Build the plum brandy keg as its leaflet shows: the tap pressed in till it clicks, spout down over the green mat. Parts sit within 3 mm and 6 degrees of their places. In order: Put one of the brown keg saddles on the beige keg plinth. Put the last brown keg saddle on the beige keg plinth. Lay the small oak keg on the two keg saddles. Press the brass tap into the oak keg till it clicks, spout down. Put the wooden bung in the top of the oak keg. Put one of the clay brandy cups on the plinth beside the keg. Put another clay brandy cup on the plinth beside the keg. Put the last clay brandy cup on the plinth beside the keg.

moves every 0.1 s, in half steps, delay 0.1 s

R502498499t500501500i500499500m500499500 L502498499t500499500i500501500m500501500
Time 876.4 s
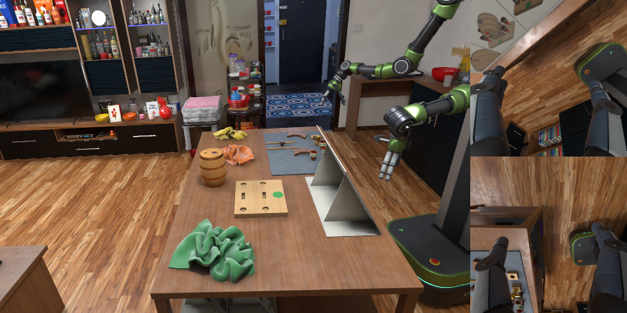C526 R653653736498600502600502507126t500425646i512574647m488574647e727585670 L644652510495600500567504574126t500575645i512426647m488426647e717575518

R496492493500496500500
R487482482501492502500
R471464465501482502500 L504500499
R455448446503474503500
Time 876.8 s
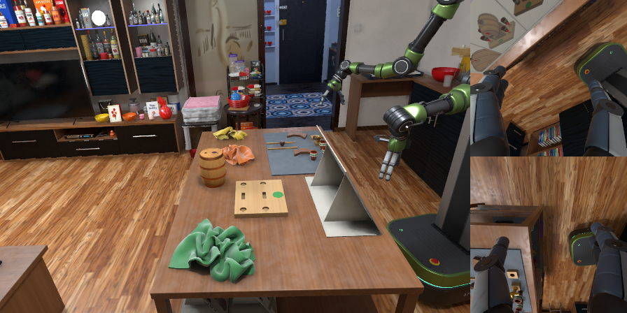C526 R651651735497600503600503509126t500426646i512572647m488572647e727585670 L644652510495600500567504574126t500574645i512427647m488427647e717575518

R441434432503466503500
R436426423503462503500
R432420419503460503500
R432418416504460505500
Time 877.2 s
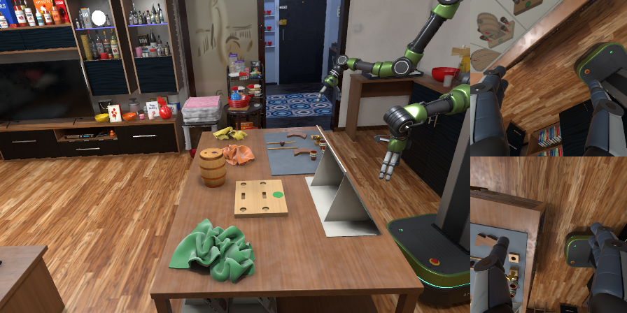C526 R641641724495600504596504529126t500426646i512573647m488573647e724585668 L644652510495600500567504574126t500574645i512427647m488427647e717575518

R434418414504460505500
R435420416504460505500
R435418416504460505500
R437418415504460505500
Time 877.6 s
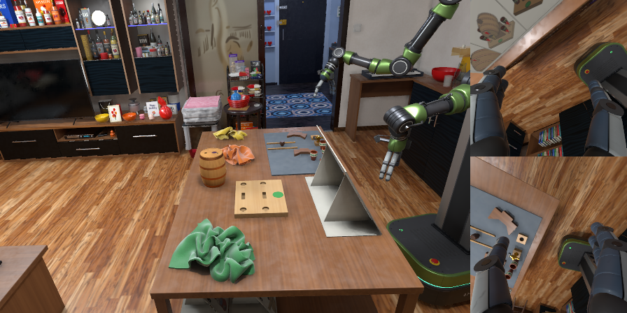C526 R629627709492600505586505551126t500426646i512573647m488573647e719584665 L644652510495600500567504574126t500574645i512427647m488427647e717575518

R438418413505460503500
R438418413505460503500
R440418412504460505500
R440416412504460505500
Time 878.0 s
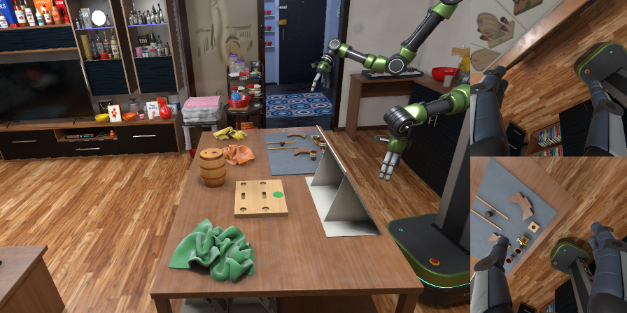C526 R618614695488599506572504570126t500426646i512573647m488573647e712582664 L644653510495600500567504574126t500574645i512427647m488427647e717575518

R443416412504460505500
R443416412504460505500
R447418414504462505500
R448420416504464505500
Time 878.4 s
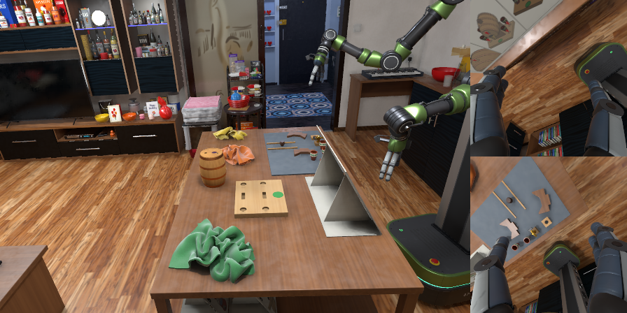C526 R607600680484599506553504585126t500426646i512573647m488573647e702577662 L644653510495600500567504574126t500574645i512427647m488427647e717575519

R458430428504468505500
R468446443503476503500
R481466464501484502500
hold
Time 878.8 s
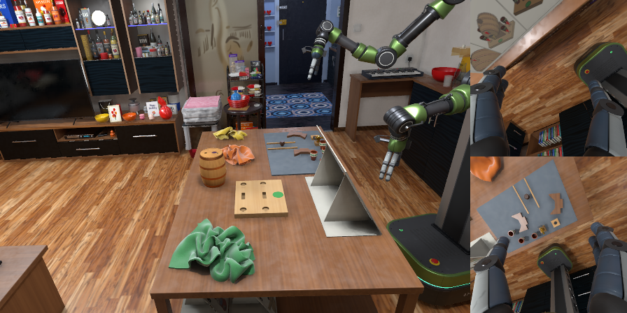C526 R600589668481598505537502593126t500426646i512573647m488573647e693571660 L644653510495600500567504574126t500574645i512427647m488427647e717575519

R499492493
hold
hold
hold
hold
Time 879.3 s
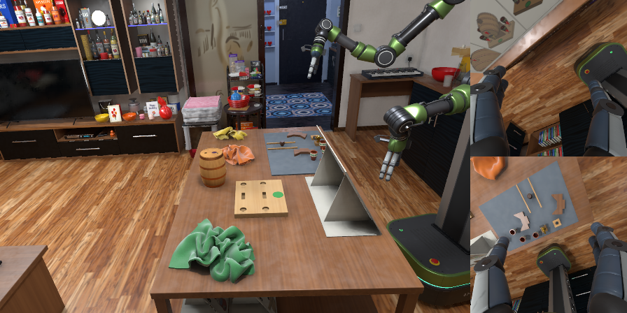C526 R599587667481598504535502594126t500426646i512573647m488573647e691570659 L645653510495600500567504574126t500574645i512427647m488427647e717575519

hold
R504496499 L504496499
hold
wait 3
B499497501
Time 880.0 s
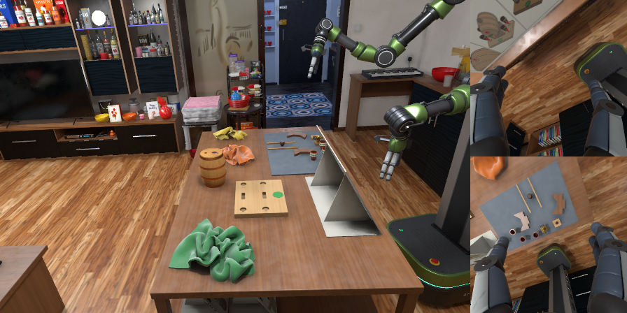C526 R599587667481598504535502594126t500426646i512573647m488573647e691570659 L645652510495600500567504574126t500574645i512427647m488427647e718575519

B498489504
L503498500 B496478507
B493466511
B491456513
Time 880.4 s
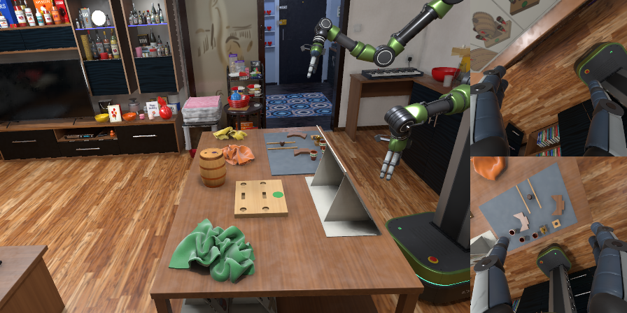C526 R598587669481598505534502594126t500426646i512573647m488573647e691570662 L646653513495600500566503575126t500574645i512427647m488427647e718575522

B490448516
B489443518
B489439520
B489438520
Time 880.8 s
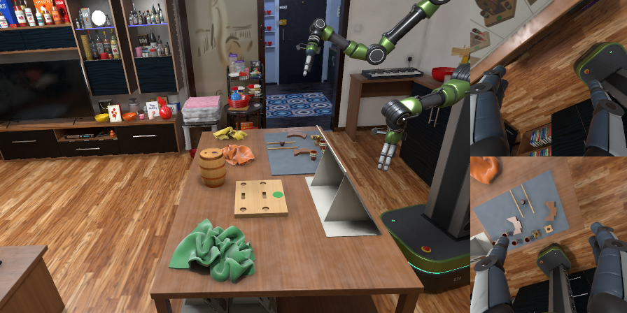C526 R595587684481598503529503596126t500426646i512573647m488573647e688570679 L650652530495600499562504578126t500574645i512427647m488427647e722575540

B489439519
B489443518
B490448517
B491455515
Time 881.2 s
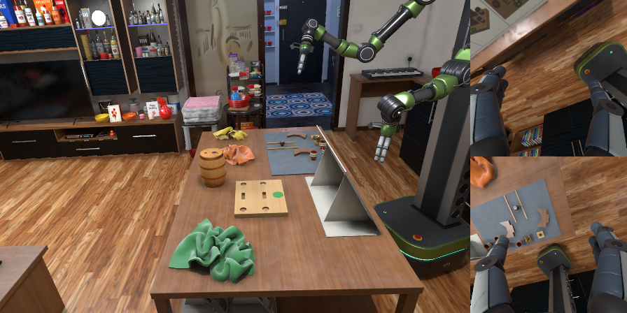C526 R589587699481598502524503597126t500426646i512573647m488573647e683570699 L653652548495600499558504582126t500574645i512427647m488427647e724575563

B493464511
B495475508
B497486504
B499494502
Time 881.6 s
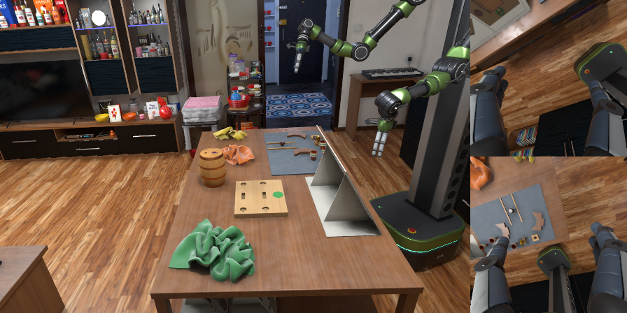C526 R586587708481598501521503598126t500426646i512573647m488573647e679570712 L655652559495600498555504583126t500574645i512427647m488427647e725575576

B499496503
B498493508
B496488512
B494483516
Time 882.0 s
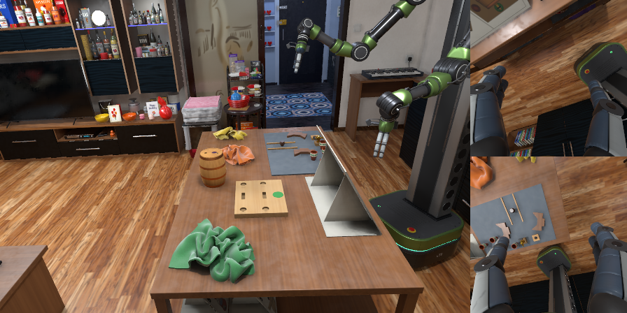C526 R586587705481598502520502598126t500426646i512573647m488573647e678570713 L656653557495600499554503584126t500574645i512427647m488427647e726575579

B493478520
B492473524
B491469527
B490466531
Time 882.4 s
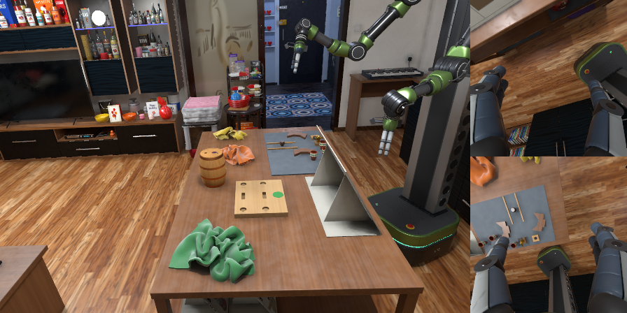C526 R583587705481598500514502599126t500426646i512573647m488573647e675570717 L662652562495600499549504587126t500574645i512427647m488427647e730575585

B489462535
B488458539
B487454542
B487451545
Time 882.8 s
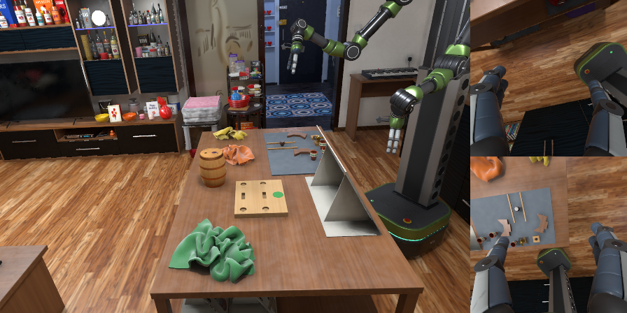C526 R578587701481598498503502600126t500426646i512573647m488573647e669570723 L671652566495600498540504592126t500574645i512427647m488427647e737575597

B486447547
B485444550
B484442553
B484439556
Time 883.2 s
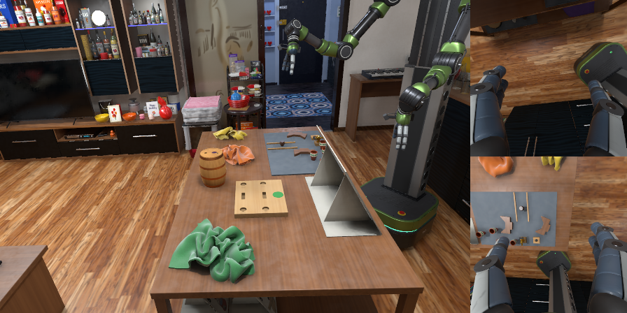C526 R572587696481598496489502599126t500426646i512573647m488573647e659570730 L683652576495600497526504596126t500574645i512427647m488427647e743575614

B484437558
B483434560
B482433561
B482431562
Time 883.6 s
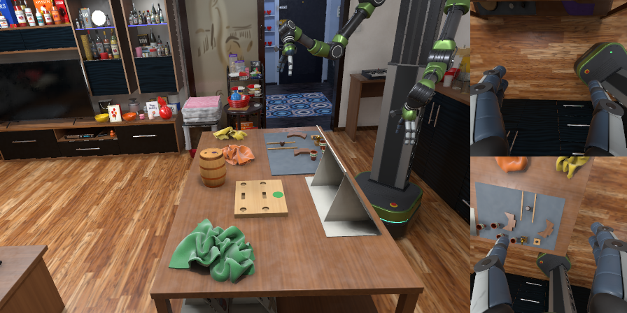C526 R566587688482598493473502596126t500426646i512573647m488573647e646570736 L696652588496600497510504599126t500574645i512427647m488427647e748575636

B482430563
B482429564
B482428565
B482428566
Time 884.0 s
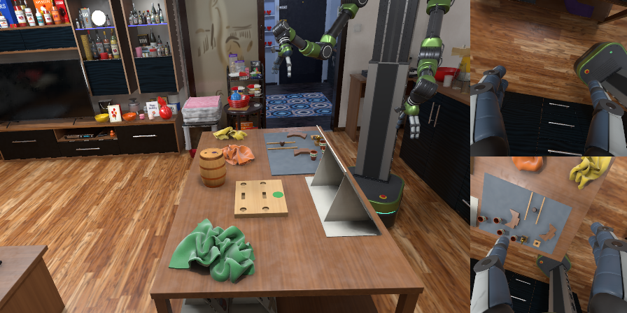C526 R560587679484598489456502590126t500426646i512573647m488573647e631570740 L706652605497600496491504600126t500574645i512427647m488427647e749575661

B481427566
B481428566
B482428565
B482429564
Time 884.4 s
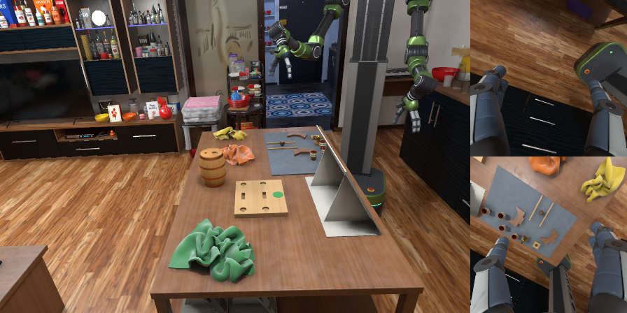C526 R557587668486598486439502580126t500426646i512573647m488573647e614570742 L714652623497600495473504596126t500574645i512427647m488427647e746575686

B482430563
B482432562
B483433561
B483435559
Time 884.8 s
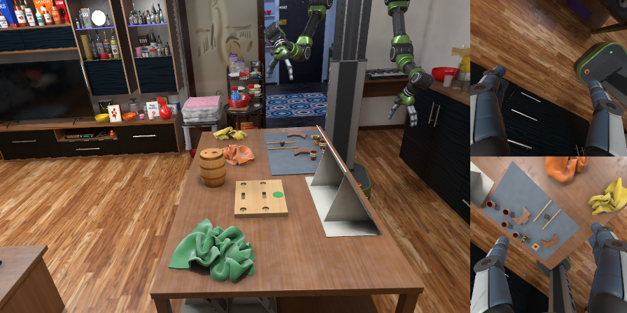C526 R555587658489598484426502567126t500426646i512573647m488573647e598570740 L718652642498600495456504590126t500574645i512427647m488427647e738575710

B484437557
B484440555
B485442553
B485445550
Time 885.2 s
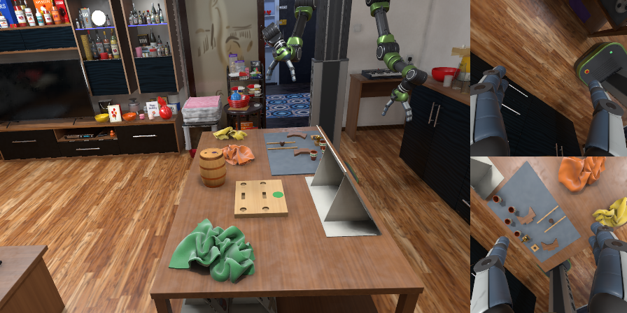C526 R556587648492598483416502554126t500426646i512573647m488573647e584570737 L719652659499600495442504581126t500574645i512427647m488427647e727575729

B486448547
B487452544
B488456540
B488459537
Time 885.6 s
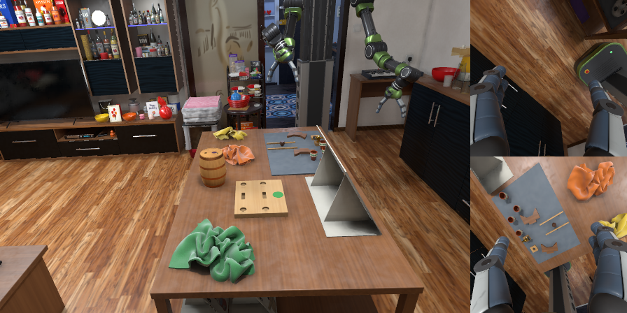C526 R557587640494598482410503543126t500426646i512573647m488573647e573570732 L717652673500600495431504573126t500574645i512427647m488427647e716575744

B489463534
B490467531
B492471527
B493475523
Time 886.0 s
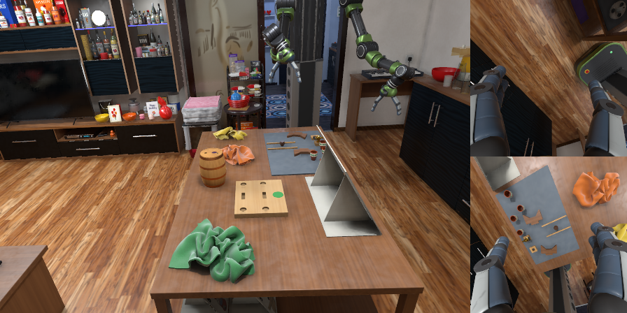C526 R559587635496598481406503534126t500426646i512573647m488573647e566570727 L715652683501600495425504566126t500574645i512427647m488427647e706575754

B494479519
B495484514
B496489510
B498493506
